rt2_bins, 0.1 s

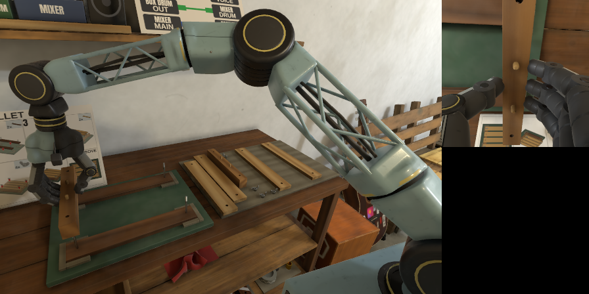R 547 664 145, 1 4 -100, -18 98 4, 28, tips 0 -27 175, 30 23 178, 0 24 178, -30 24 178. Base. Camera -59 470 546, 84 -32 -45, -33 -94 6

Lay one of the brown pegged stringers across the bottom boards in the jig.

0 128 128 126 128 128 128 233 128 128 128 128 128 128 128 128 128 128 128 128 128 128 128
